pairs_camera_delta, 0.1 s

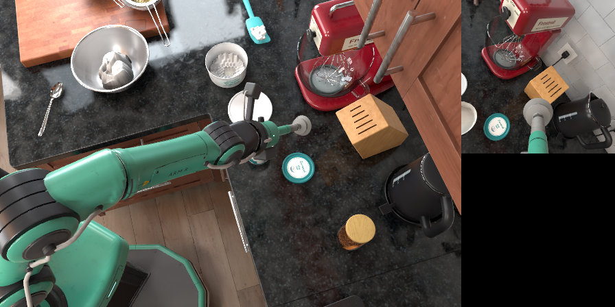R 158 -61 918, 64 -17 75, 77 6 -64, 40. Camera 1184, -5 -36 -93

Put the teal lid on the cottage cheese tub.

position x=+1 y=+6 z=+16 rotation rx=+0.0 ry=+0.1 rz=+0.0
